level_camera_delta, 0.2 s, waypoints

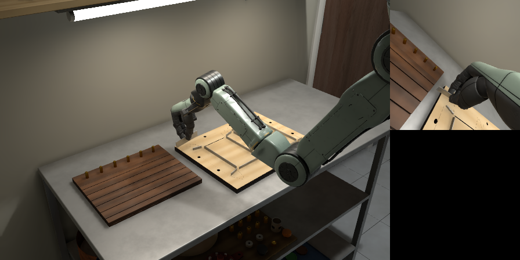R -35 711 1188, 8 99 7, -65 0 76, 0, tips 19 47 149, 30 63 150, 8 64 149, -13 52 68. Camera 798, 0 50 86, 100 1 0

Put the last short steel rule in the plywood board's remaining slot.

R546500531501500498500t501511496i499493497m500496498r500500500
